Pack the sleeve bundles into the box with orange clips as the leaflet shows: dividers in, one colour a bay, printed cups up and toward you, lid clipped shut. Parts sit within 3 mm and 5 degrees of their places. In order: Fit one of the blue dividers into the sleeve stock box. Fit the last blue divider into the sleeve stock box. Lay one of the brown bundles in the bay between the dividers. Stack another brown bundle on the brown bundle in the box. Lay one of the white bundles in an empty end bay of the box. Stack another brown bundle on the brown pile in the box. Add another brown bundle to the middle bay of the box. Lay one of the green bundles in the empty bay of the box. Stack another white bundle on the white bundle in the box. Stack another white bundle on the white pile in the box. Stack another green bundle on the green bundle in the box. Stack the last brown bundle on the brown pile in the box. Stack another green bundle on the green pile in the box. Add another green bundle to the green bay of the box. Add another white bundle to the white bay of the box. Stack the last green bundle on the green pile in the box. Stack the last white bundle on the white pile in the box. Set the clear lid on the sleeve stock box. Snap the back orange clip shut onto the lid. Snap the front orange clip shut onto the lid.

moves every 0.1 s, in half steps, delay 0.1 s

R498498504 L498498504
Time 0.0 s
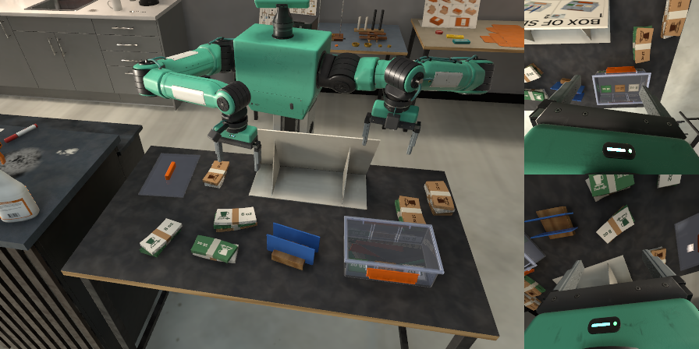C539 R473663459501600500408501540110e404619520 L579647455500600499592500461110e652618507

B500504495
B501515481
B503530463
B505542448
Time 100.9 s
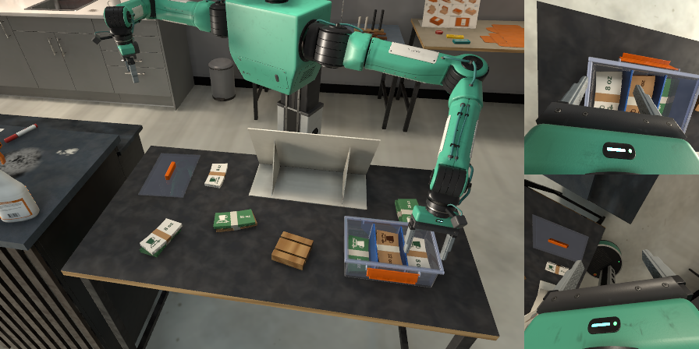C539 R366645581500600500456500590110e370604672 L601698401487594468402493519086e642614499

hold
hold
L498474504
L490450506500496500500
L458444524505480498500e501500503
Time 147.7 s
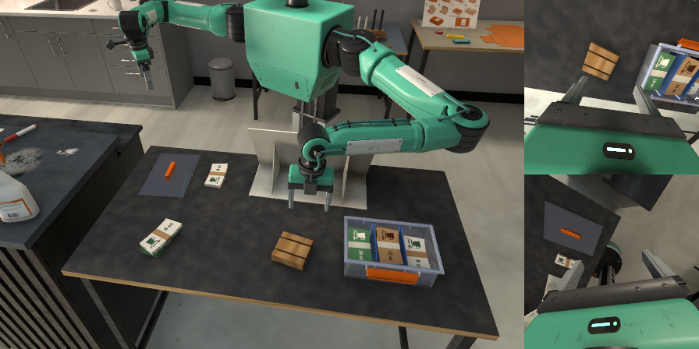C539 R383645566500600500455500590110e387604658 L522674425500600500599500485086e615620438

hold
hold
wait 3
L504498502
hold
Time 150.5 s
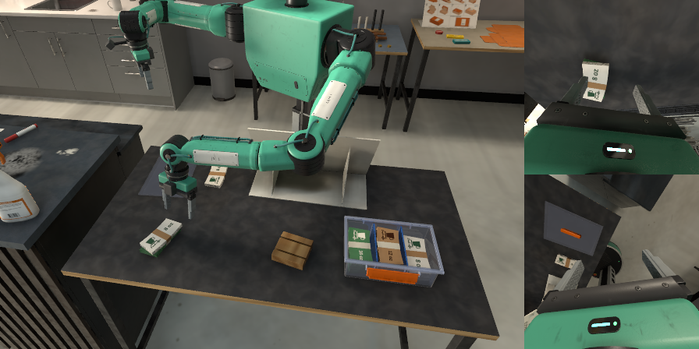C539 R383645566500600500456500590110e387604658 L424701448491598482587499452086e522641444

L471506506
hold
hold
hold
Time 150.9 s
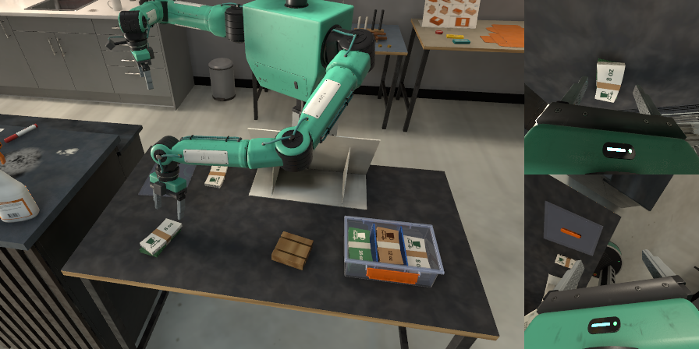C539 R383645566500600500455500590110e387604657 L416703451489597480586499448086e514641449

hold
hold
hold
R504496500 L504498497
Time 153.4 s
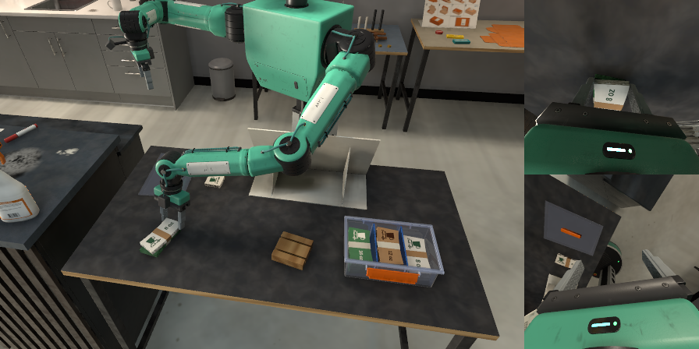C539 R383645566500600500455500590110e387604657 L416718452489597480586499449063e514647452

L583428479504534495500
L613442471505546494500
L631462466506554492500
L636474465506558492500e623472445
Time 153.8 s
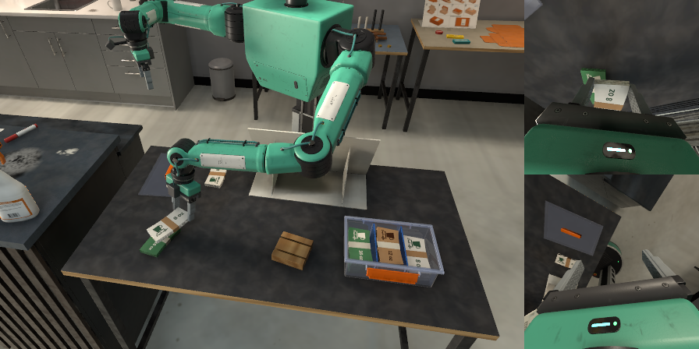C539 R383645566500600500455500590110e387604657 L427703449487598484575499434063e530641440

L636480465504558491500
L635482466505558489500
L638482465503558488500
L639482464502558490500
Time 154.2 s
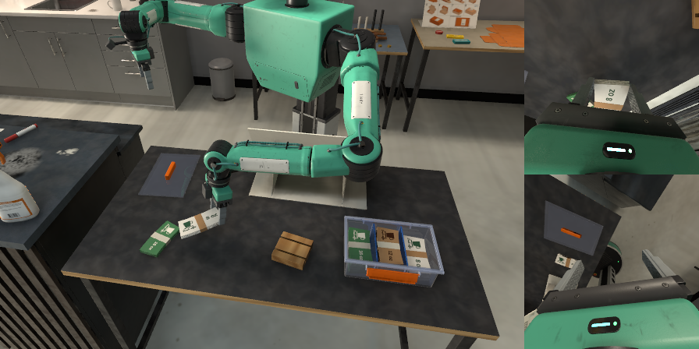C539 R383645566500600500456500590110e387604658 L455698441488599492542498409063e557635430

L639482464501558489500e621460493
L639480464500558491500e616458502
L638480461498558490500e617462511
L638482461498558490500e615462519
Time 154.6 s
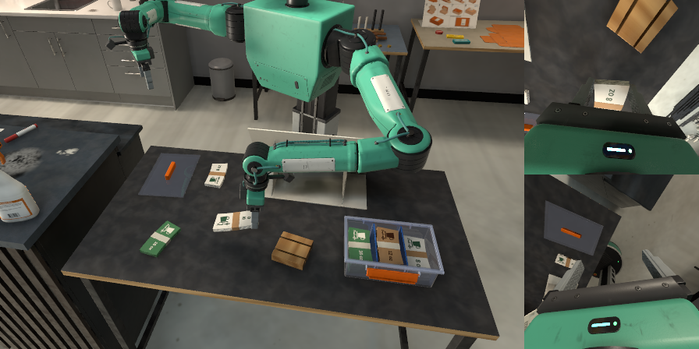C539 R383645566500600500456500590110e387604658 L488694433493600497494497400063e584627429

L637482463497558492500e611462528
L635482462497558492500e609464536
L635482462494558493500e609462545
L633480461494558495500
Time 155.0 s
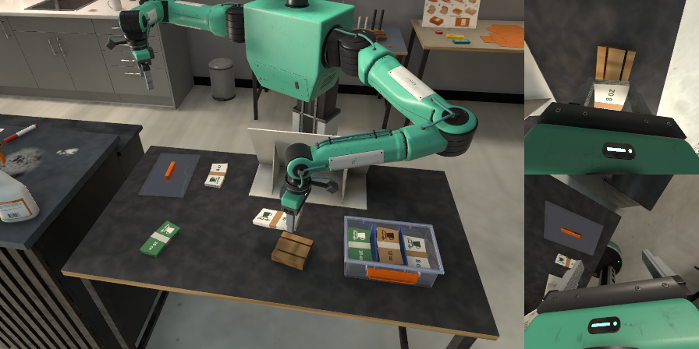C539 R383644566500600500455500590110e387604657 L517690424498600497452496412063e610618435

L633480461494558495500
L631482462492558494500
L631482462491558496500
L631480462493558497500
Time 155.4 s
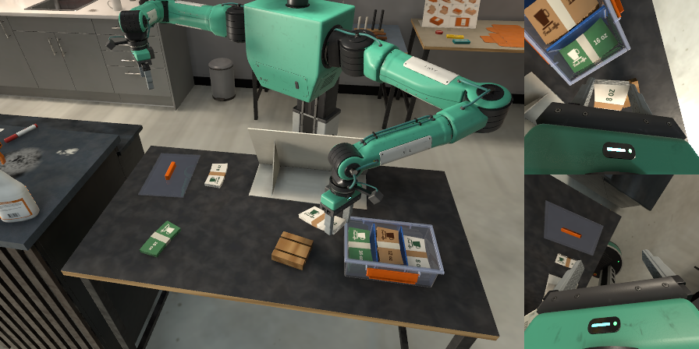C539 R383644566500600500456500590110e387604657 L546686416500600492420495441063e632610449

L629480461492558498500
L629480461489558499500
L629482461489556499500
L623490463491556500500e546478572
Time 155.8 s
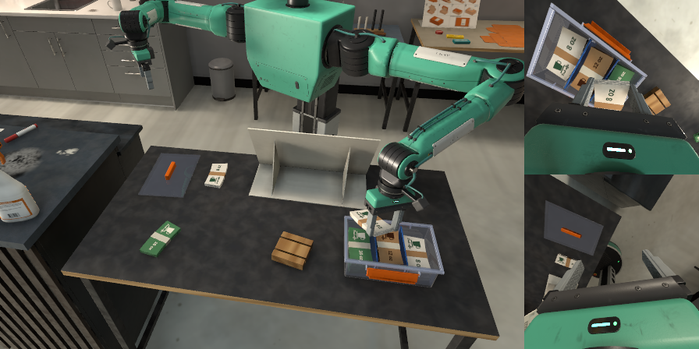C539 R383644566500600500456500590110e387604657 L574682408497599485402494480063e649602467

L611500466493552501500e535484561
L580514476493538501500e519490535
L546524486496522500500e508496515
L520518496
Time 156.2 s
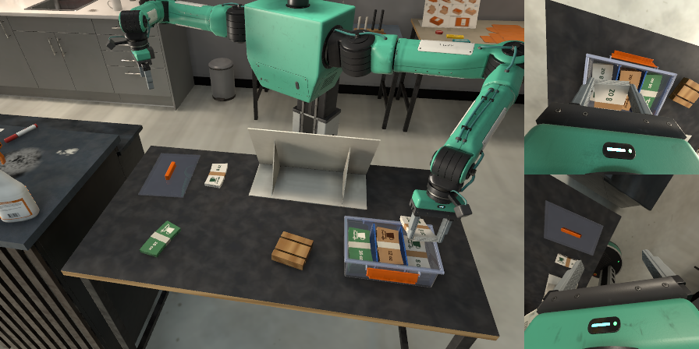C539 R384644566500600500456500590110e386604657 L598682401491598482401494516063e657598480

hold
hold
hold
hold
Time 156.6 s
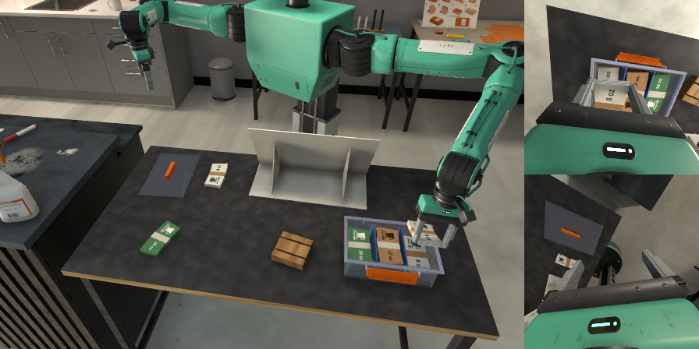C539 R383645566500600500455500590110e386604657 L600685400491598482402494520063e657598480

hold
L499498502
L498498504500502500500
hold
hold
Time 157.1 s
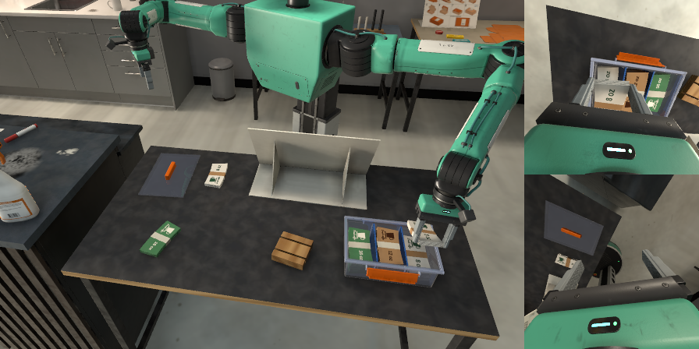C539 R383644566500600500455500590110e386604657 L600685400491598482402494520063e657598480

hold
L500518500
L502540496499498502500
L501552498
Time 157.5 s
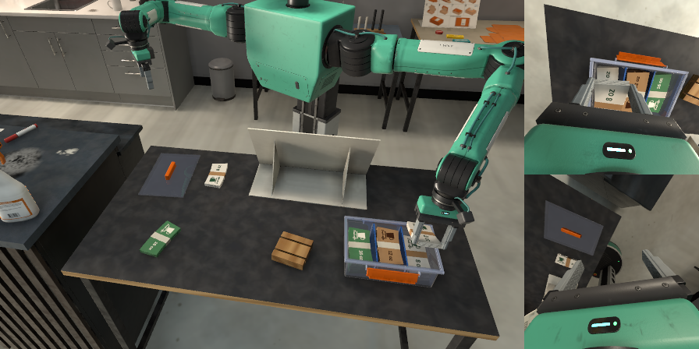C539 R383644566500600500455500590110e386604657 L600686400490598482402494520063e657598480

L502552501500500500500
L501538503
L501524503
L501510503
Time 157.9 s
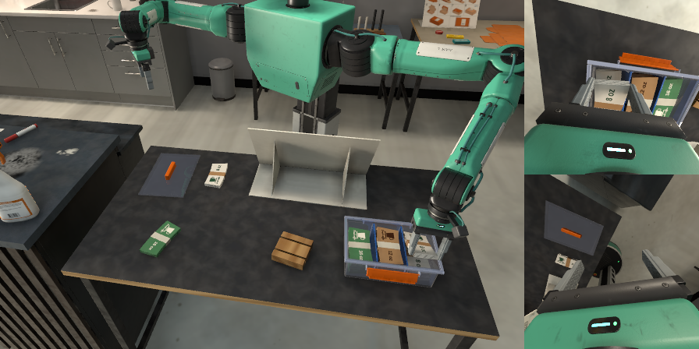C539 R383644566500600500455500590110e386604657 L600697399490598482402494520063e655599475

hold
hold
L501498503500500500523
hold
hold
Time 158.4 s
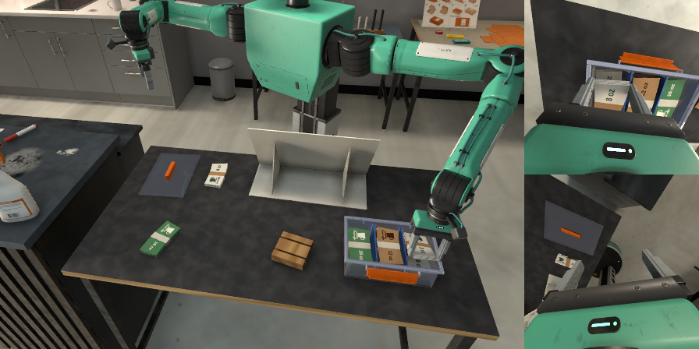C539 R383644566500600500455500590110e387604657 L600698399490598482402494520063e654599475

hold
hold
hold
L499474502
L489450504500494500500
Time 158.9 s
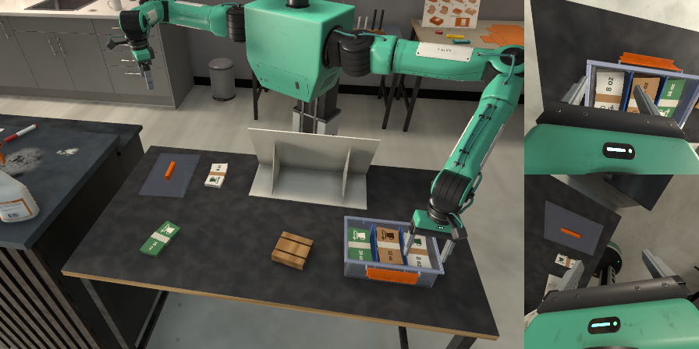C539 R383644566500600500456500590110e386604657 L600698399490598482402494520086e654599475

L455442516503478499500
L415450531505462498500
L387474538508450497500
L376498539510444498500
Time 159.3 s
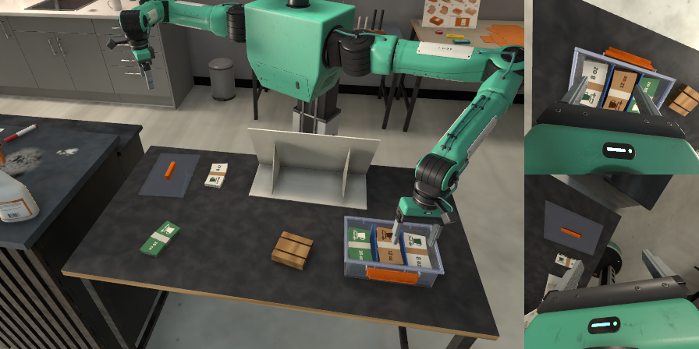C539 R384644566500600500456500590110e387604657 L587687403494598483400494500086e654599474

L373512540509442500500
L374516542508440502500
L374516542508440502500e422540417
L373516544509440504500e410536418
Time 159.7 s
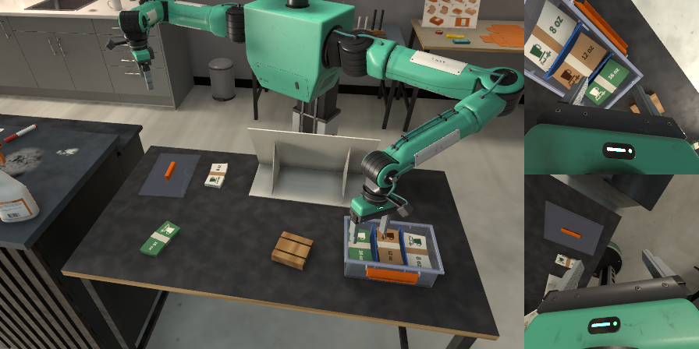C539 R383645566500600500455500590110e386604657 L559690411500599488410495457086e642607458

L372516542507440503500
L372516542507440503500
L372516542506442505500
L372516542506442507500
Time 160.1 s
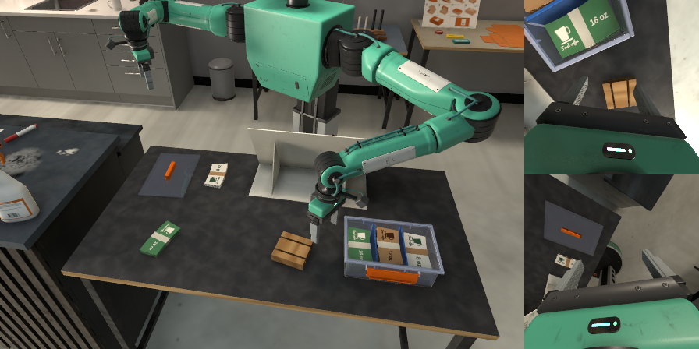C539 R383645566500600500455500590110e387604657 L531694420501600494437496422086e622615441

L372516542505442509500
L370516541505440509500e385536463
L370516541503440508500e381534471
L371516539502442510500e381540481
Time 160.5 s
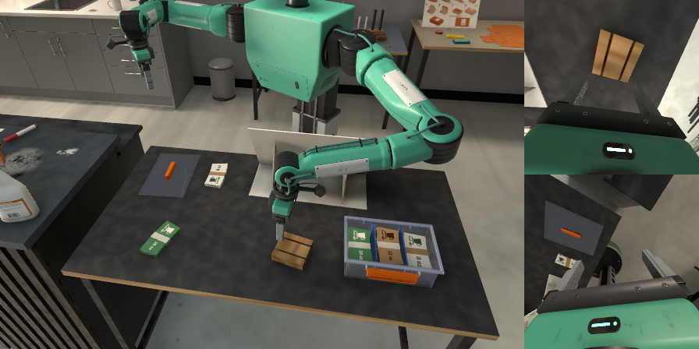C539 R383644566500600500455500590110e387604657 L506697427498600498471497404086e599623432

L371518539500442509500e383542489
L372516537500442509500e382538497
L370514536499442511500e382538506
L370516536498440510500e378538515
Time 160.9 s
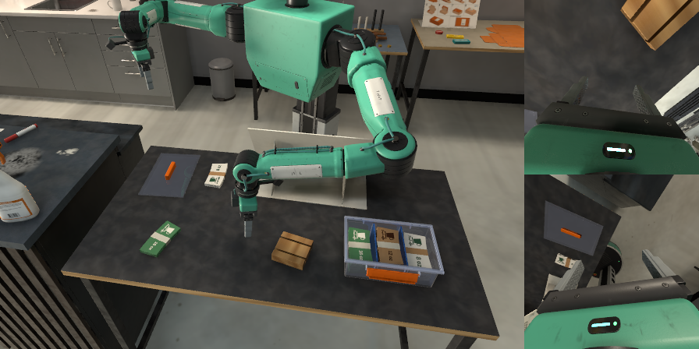C539 R383644566500600500455500590110e387604657 L474702436492600496519498402086e573631429

L372518537496440509500e375538525
L373516535496442509500e376534534
L371514534495442511500e373528544
L372514533493442510500e373524553
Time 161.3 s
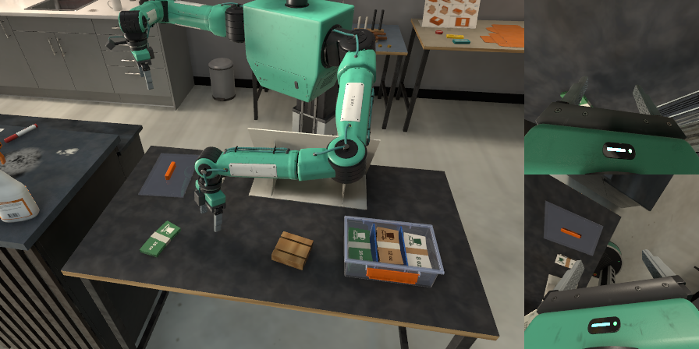C539 R383645566500600500455500590110e387604658 L445706444489599490560499420086e546639433

L379514532494444508500e375520563
L389512529494448508500e384516569
L417508521493460506500e412508560
L448506513496474505500e439504544
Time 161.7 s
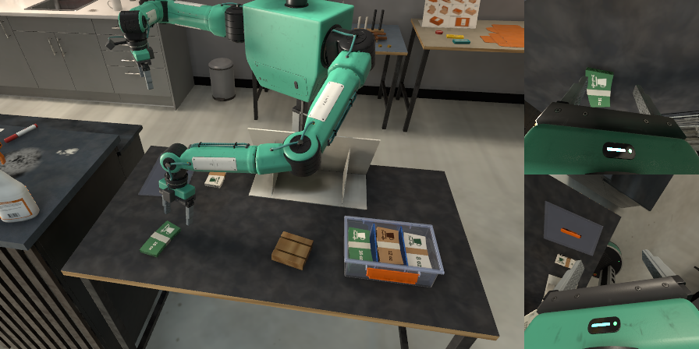C539 R383645566500600500455500590110e387604657 L419709451490598482586500449086e520643446

L477502502496488503500
hold
L505498498499500502500
hold
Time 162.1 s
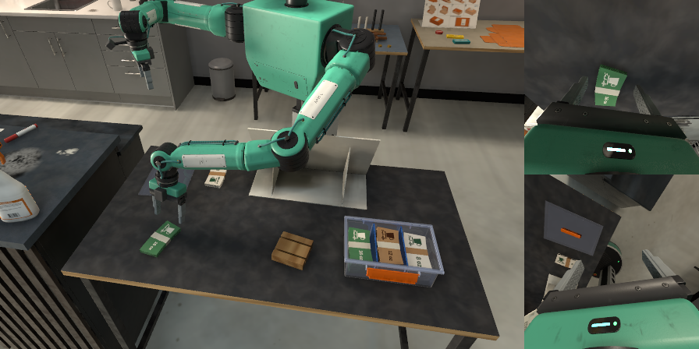C539 R383645566500600500455500590110e387604657 L414710452491597479590500457086e512644452

L502498501
L502502501
L501524498500502500500
L500548496
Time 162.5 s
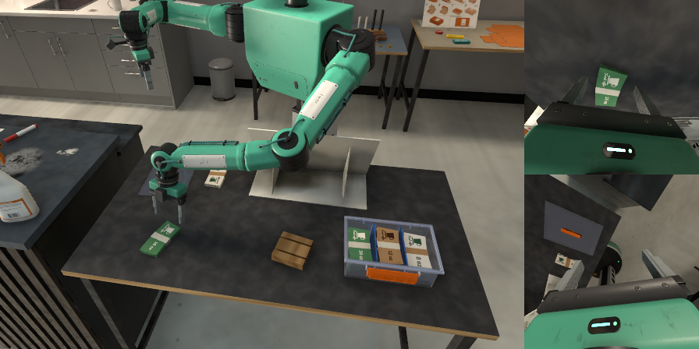C539 R383645566500600500455500590110e387604657 L414711452490597479590500457086e512644452

L502552496500502500500
L503540499
L503522499
hold
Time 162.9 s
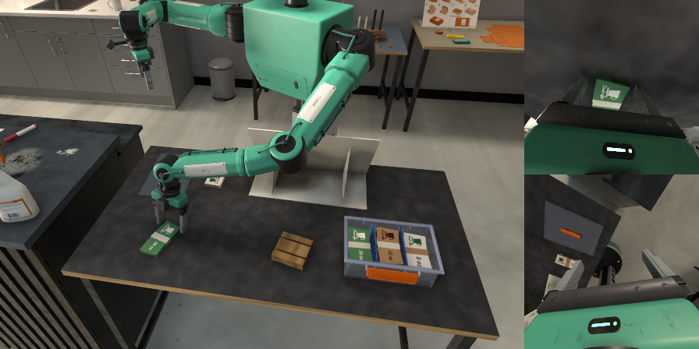C539 R383645566500600500456500590110e387604657 L414721451490597480589500455086e511648455

hold
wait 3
L504496500
hold
hold
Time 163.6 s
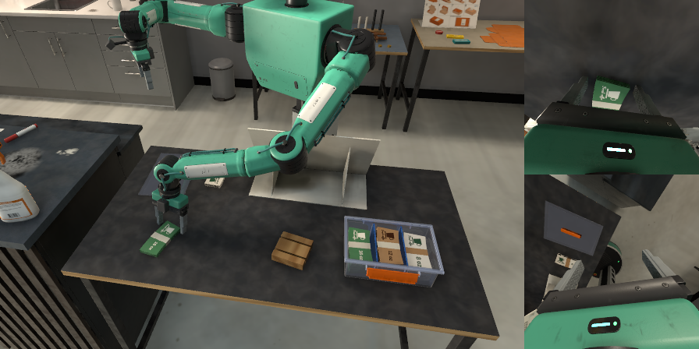C539 R383645566500600500455500590110e387604657 L414721451490597480590500455086e511649455

L503498499
hold
L503498499500500500470
hold
L504498502
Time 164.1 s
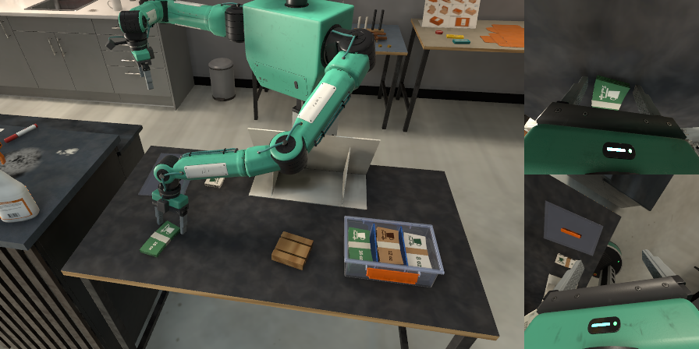C539 R383645566500600500455500590110e387604657 L414721451490597480590500455076e511649455

hold
L504494500
L506476501
L513452500502500501504
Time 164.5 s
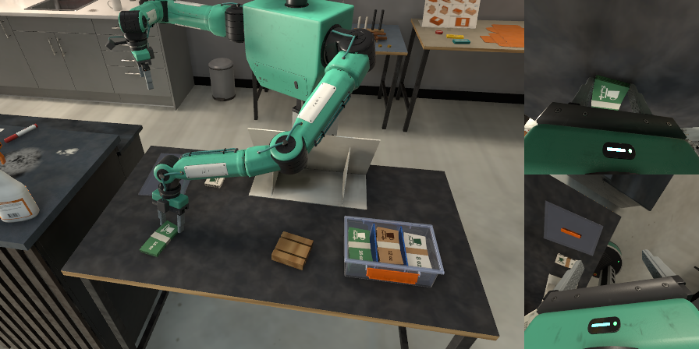C539 R383645566500600500455500590110e387604657 L414721451490597480590500455063e511649455

L543432494503498499500e535472459
L576426489503496499500e561470440
L606440486505494498500e587482437
L623458483506494496500e604492443
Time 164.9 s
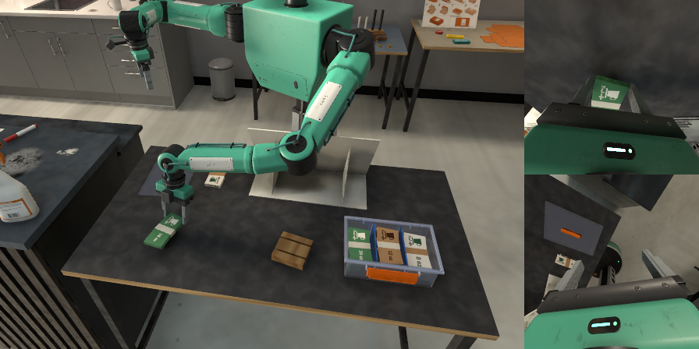C539 R383645566500600500455500590110e387604657 L422709450490598480590500457063e520644446

L632472483508492497500e612496451
L634478483508492497500e615494457
L635480482506492496500e618492465
L633480481506492496500e618488474
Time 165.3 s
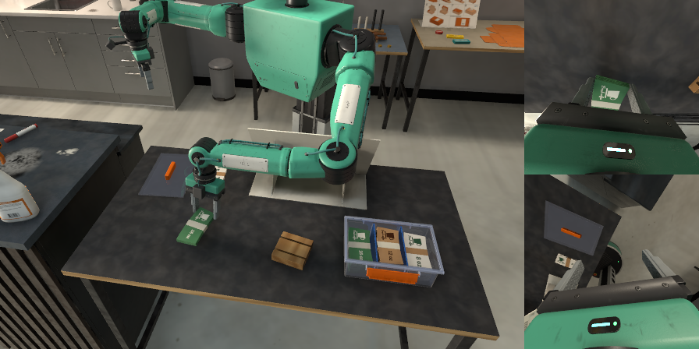C539 R383645566500600500455500590110e387604658 L445702447492598484592501461063e545642435

L635480482508492497500e624484481
L634482483508492497500e625480488
L632480483506492496500e626474495
L635480482506492496500e626470504
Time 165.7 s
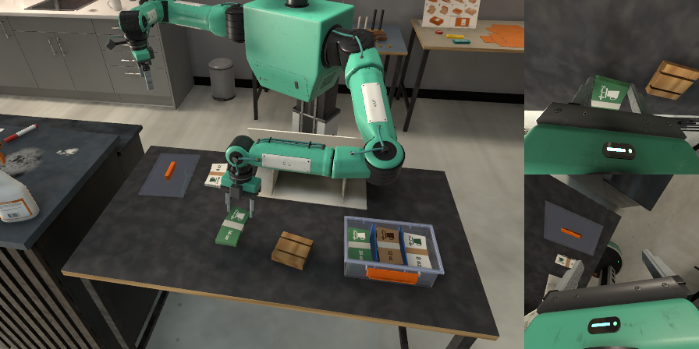C539 R383645566500600500456500590110e387604658 L473697443494599488594502466063e572639431

L635480482508492497500e629464512
L632480483507492499500e629458521
L632480483507492499500
L632480483507492499500
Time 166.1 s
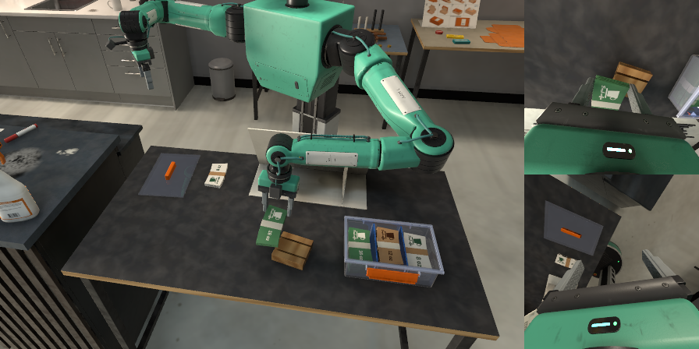C539 R383645566500600500455500590110e387604658 L501693439496600492596502472063e600631434

L630478482507492499500
L629478483505494498500
L629480483505494498500
L628482483507492499500
